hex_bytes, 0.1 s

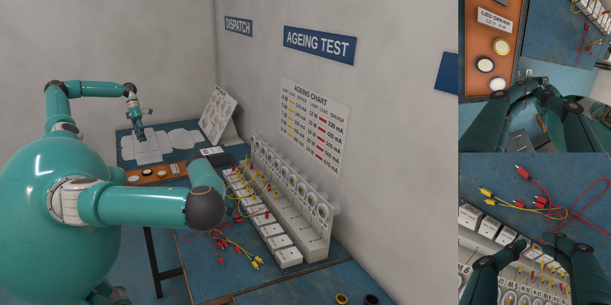R -43 680 892, 29 93 24, -84 13 52, 24, tips 0 -21 145, 12 20 147, -12 20 147. L -426 593 1351, 24 86 -45, 41 -51 -75, 0, tips 0 5 144, 12 -3 146, -12 -3 146. Base. Camera 824, -2 45 89, 100 3 0

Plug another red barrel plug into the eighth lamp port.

8517D580480E84A9D5CEA800800800800800800800800800800800800800800800FEF800800800800800800800800800800800800
